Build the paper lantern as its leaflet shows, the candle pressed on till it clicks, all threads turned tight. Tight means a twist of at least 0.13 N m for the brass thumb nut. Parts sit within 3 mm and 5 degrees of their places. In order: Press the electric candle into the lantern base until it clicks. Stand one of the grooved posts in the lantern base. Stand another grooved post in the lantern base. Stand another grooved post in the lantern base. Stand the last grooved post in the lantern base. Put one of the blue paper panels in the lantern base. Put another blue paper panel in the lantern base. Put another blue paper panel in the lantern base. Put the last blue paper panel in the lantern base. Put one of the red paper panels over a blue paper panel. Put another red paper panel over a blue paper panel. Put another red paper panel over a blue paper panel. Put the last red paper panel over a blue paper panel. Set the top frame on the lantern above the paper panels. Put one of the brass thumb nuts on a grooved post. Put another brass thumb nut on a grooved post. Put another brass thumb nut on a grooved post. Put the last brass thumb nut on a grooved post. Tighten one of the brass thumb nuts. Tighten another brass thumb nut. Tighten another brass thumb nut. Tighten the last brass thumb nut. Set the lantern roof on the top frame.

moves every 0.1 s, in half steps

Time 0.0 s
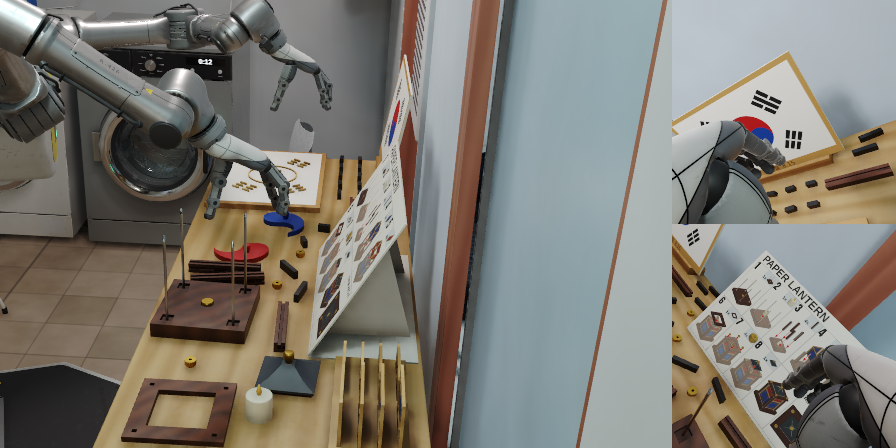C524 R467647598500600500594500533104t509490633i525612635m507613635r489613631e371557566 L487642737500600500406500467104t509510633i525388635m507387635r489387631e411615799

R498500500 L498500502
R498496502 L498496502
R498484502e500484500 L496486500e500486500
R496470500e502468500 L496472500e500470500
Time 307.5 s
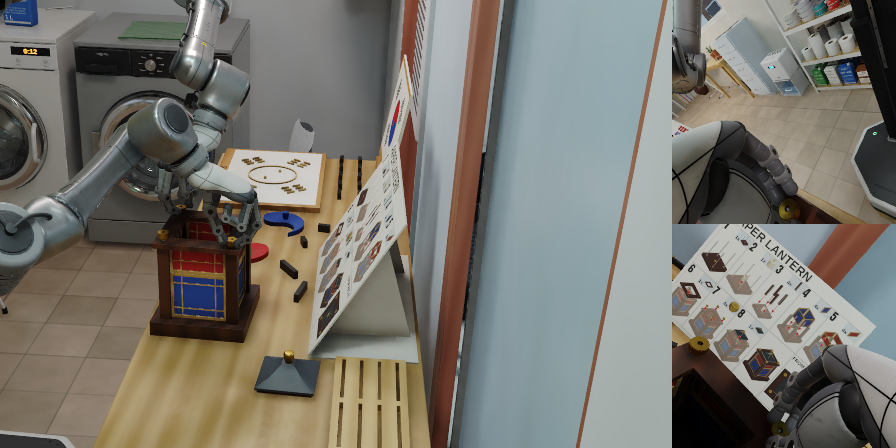C524 R463658590500600500599500513009t517538634i526563635m506563635r489547560e392629513 L436657623500600500558500581022t515469634i526430635m507430635r489457568e431572718

Rt498515495 Lm500499500r500499503
Rt498515495
Rt498516495 Lr500500501
Rt498516494m500493497 L500502500
Rt498516494 L500504500
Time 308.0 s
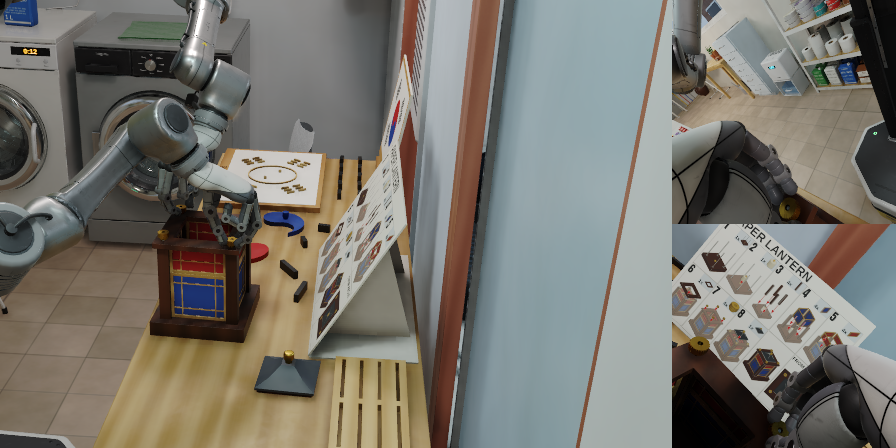C524 R463658590500600500599500513009t517538634i526563635m506563635r489547560e392629513 L436657623500600500558500581023t515469634i525430635m507429635r489457571e431572718

Rt498515494
Rt498516494
Rt498516494
Rt499518494i497491497 Lt500499500
Rt499519493m500492496 L498500500500502500500t501496500i500504500m500504500
Rt498518493 L498500500500504500500
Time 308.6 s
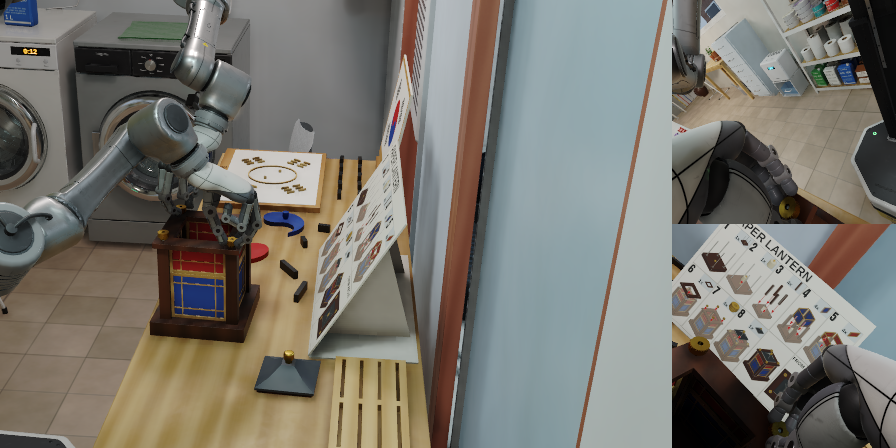C524 R463658590500600500599500513009t517538634i526564635m507563635r489547560e392629513 L436658623500600500559500581019t516467634i525432635m507431635r489457571e431572718

Rt498518493 L498502500500506500500t501496500i500504500m500504500
Rt498518494 L496502500500512500500t501496500i500505500m500504500
Rt498518494 L498500500502532500500m500504500
Rt498518493 L498500500502552500500t500497499i500501499m500501499
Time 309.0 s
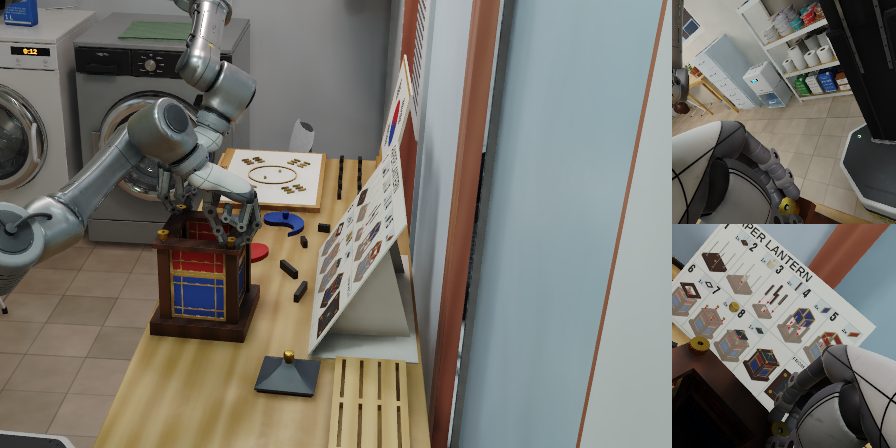C524 R463658590501600500599499513009t517538634i526564635m507563635r489547560e392629513 L436657623500600500573500568012t516463634i526436636m507435636r489457571e433573715

Rt498518494 L500502498500570500500t501484494i499506497m500507496r500500498e525510437
Rt498517494m499493497 L500502500500586500500t503473489i498512495m499512494r500500497
Rt498517494i498491497 L498500498502592500500t503472488i497514495m499514494r500500497e528502413
Rt498517494 L496500498502592500500t503472487i497515494m500515493r500500497
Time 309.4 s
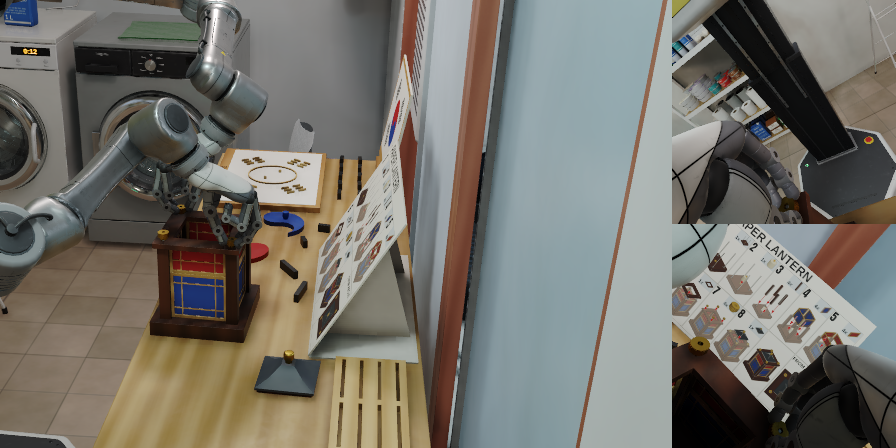C524 R463658590500600500599500513009t516538634i526563635m506563635r489547560e393629513 L437658623500600499598500519008t517461633i525436635m505437634r489457568e438575701

Rt498516494m500493497 L496500498502562500500t503472487m500512494r500500497
Rt498516494 Lt502474488i498513495r500500497
Rt497516494 L496500502502504498500t502476489i498512495m500511495r500499497
Rt497516494 Lt501477490m501510495r500499497
